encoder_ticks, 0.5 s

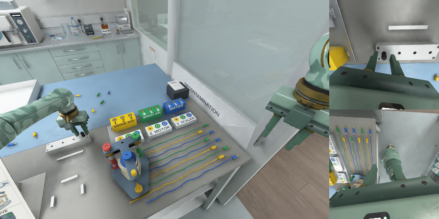R joints 131 67 -115 130 143 -108 144, 327 -282 319, -1 0 -100, -76 -65 1, 41. L joints 68 40 -76 51 105 -92 -132, 550 404 61, -1 0 -100, -19 98 0, 34. Torso joints 461. Base. Head 0 42. Camera 115 0 606, 74 0 -67, 0 -100 0
3537,2806,736,3526,3676,816,3681,41,2822,2507,1184,2624,3238,999,546,34,461,0,0,2048,2048,2525

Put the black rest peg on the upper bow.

3537,2805,736,3525,3676,816,3681,41,2819,2504,1185,2619,3235,1003,542,7,461,0,0,2048,2049,2527
